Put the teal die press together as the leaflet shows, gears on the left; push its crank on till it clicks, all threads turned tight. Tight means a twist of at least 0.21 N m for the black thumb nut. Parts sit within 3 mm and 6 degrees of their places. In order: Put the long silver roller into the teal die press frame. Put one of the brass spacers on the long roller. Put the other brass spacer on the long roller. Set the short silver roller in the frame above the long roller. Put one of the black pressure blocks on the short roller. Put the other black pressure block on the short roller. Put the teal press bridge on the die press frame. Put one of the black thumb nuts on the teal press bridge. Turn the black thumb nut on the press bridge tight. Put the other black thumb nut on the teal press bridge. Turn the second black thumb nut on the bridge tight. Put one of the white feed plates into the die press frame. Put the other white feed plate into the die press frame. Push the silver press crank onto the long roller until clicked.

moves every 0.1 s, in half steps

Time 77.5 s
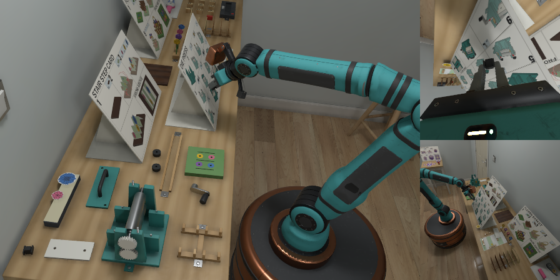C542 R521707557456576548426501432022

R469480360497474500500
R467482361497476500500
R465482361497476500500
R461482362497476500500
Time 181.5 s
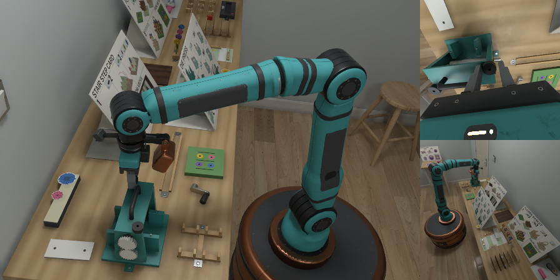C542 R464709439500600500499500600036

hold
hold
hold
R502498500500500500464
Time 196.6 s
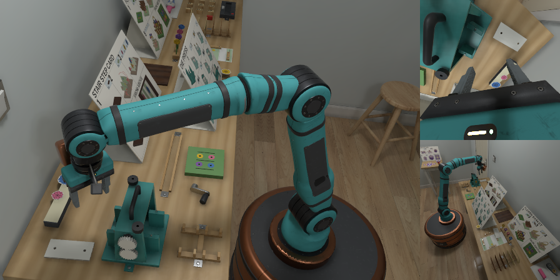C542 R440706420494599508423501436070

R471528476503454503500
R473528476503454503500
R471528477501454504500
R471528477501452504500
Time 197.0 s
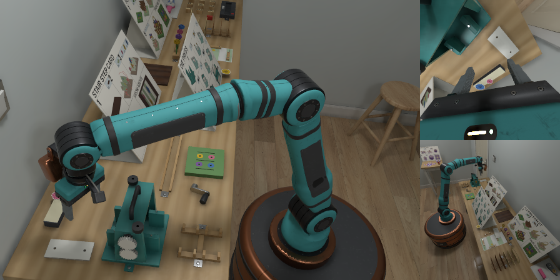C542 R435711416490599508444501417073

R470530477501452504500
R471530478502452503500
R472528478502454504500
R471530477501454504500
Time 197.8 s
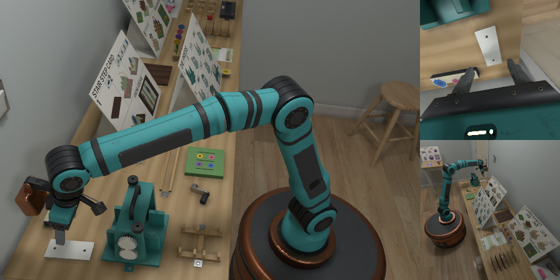C542 R425725408484599502493501400073

R496538498
hold
R502502502500500502500
hold
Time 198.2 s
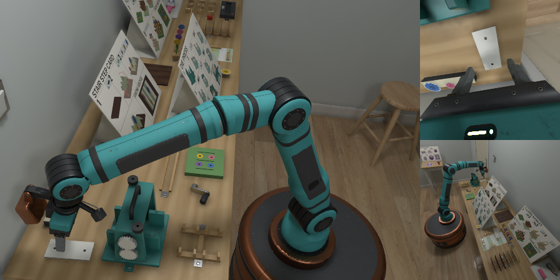C542 R424730407484599502495501400073

hold
hold
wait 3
R498516500
R498534500
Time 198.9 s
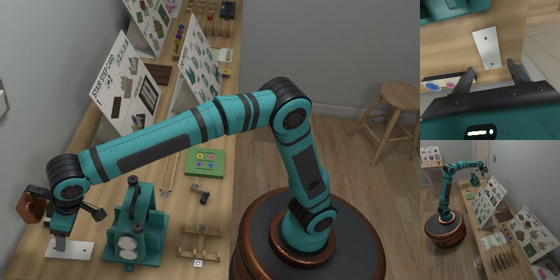C542 R424730407483599502495501400073

R496552500498500500500
R496552502
R498548502
R498542502
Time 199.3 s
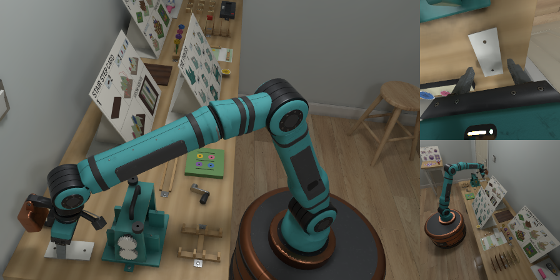C542 R423739407483599501495500400073

R498538502
R498532502
R500522502
hold
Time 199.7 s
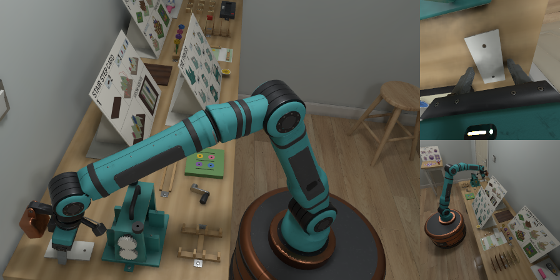C542 R422745408483599501495500400073

hold
hold
R500498500
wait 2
R502498500500500500460
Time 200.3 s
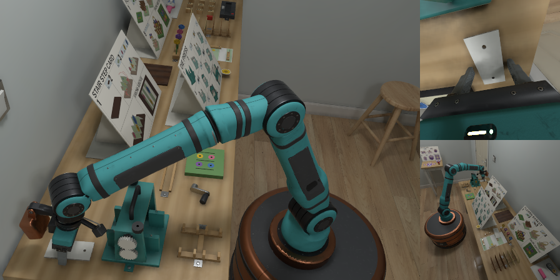C542 R422746407483599501495500400071

R502498502500500500460
R502498502500500500460
R500498502500500500490
R500498502500500500490
R500498500500500500490
hold
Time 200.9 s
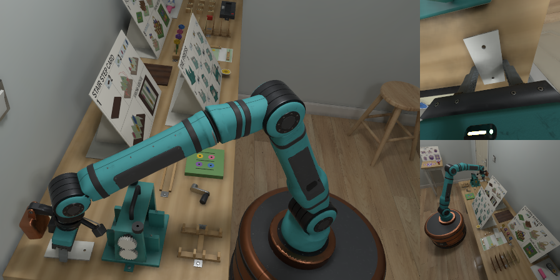C542 R422746407483599501495500400055

hold
R502498502
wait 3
R502474500
R502448502500498500500
R504420504498490500500
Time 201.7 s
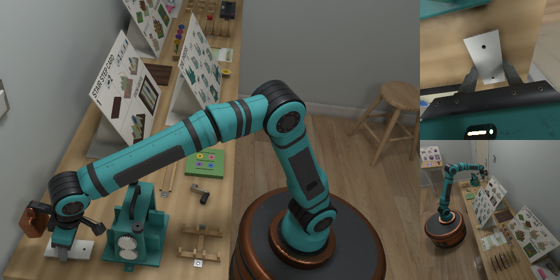C542 R422743407483599501495500400055

R508408506496480500500
R512408510494470500500
R516410510492462500500
R517422513492456500500
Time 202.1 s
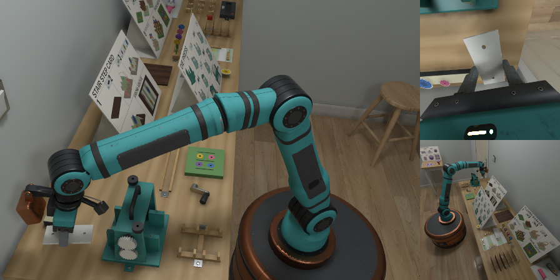C542 R424728409483599496510497401055

R517434512492454499500
R518446513492454497500
R519456513491456496500
R519464512491456495500
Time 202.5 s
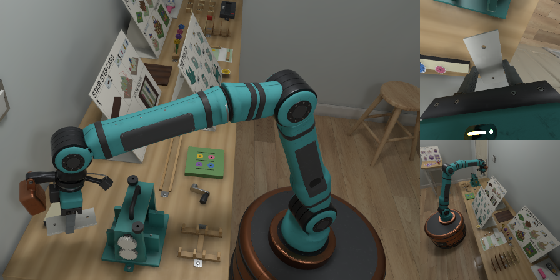C542 R427718411487598487536493407055

R519468512491454496500
R520472514493454497500
R522476514493454496500
R523480513493454496500
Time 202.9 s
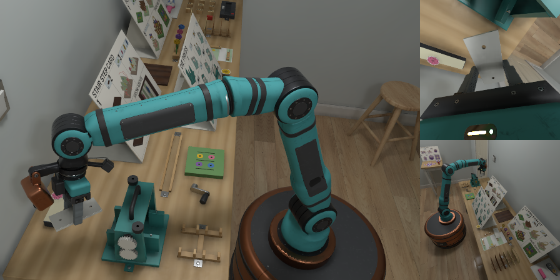C542 R430714413494598480560488421055

R522484514493454492500
R519484514494456492500
R521484516494456492500
R522484516495454494500
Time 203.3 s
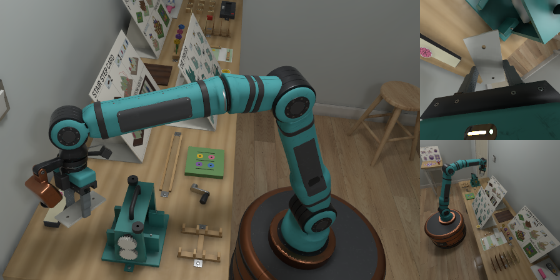C542 R433712415503597476578482440055

R524484514495454494500
R523486516496454493500
R522486518497454490500
R522488518497454490500
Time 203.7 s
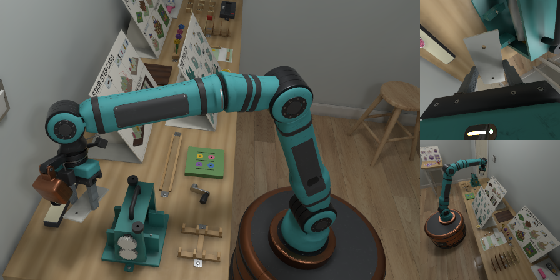C542 R437709418514596476591478464055

R526494516498456490500
R540520512498462492500
R551546508499470494500
R554558504499480496500
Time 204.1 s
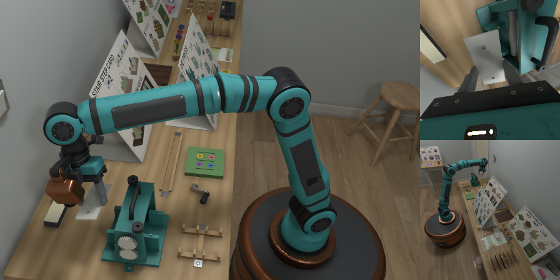C542 R442712420523595479595473486055

R542554500
R524534499
hold
hold
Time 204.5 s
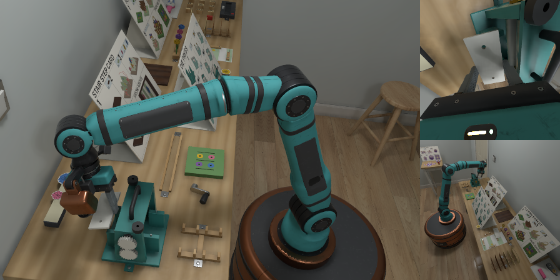C542 R448720420525595480596472490055

hold
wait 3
R510508501
R518518500
R524526498
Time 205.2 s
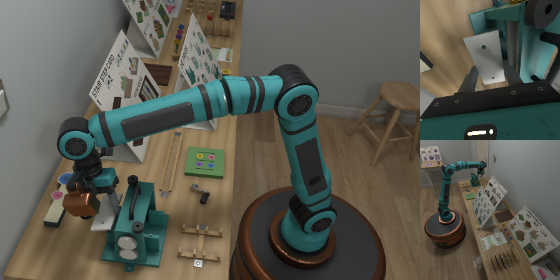C542 R449722420525595480596472490055

R522526498
R516526498
R510520499
R506512499
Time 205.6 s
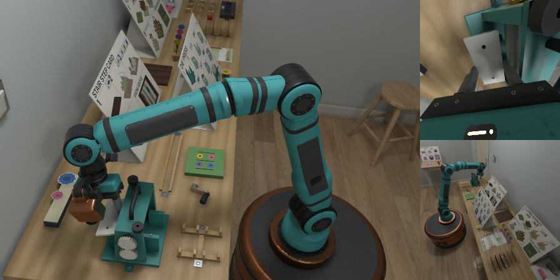C542 R452726419525595480596472490055

hold
hold
hold
R502498502500500502510
R502498502500500500505
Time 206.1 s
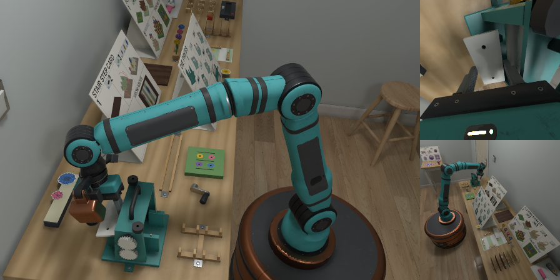C542 R452727419525595480596472490058

hold
R502498500500500500500
hold
hold
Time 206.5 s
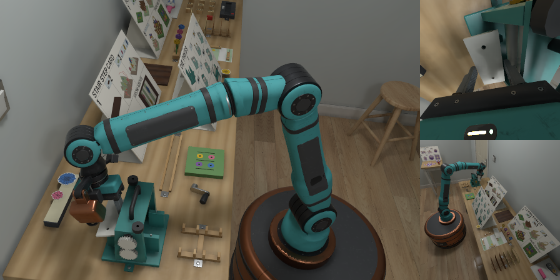C542 R452727419525595480596473490060

hold
R494486503
R486476503
R470480503
R458496504500500500480
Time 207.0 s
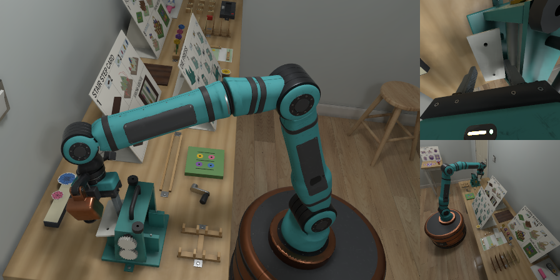C542 R450724420525595480596473490060

R450510505
R452516507500500500460
R468526505500500500460
R488536503
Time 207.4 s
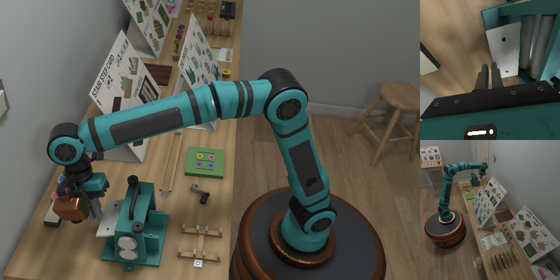C542 R441727420525595480596472490000

R506534499
R518524498
R520510498
R520500498
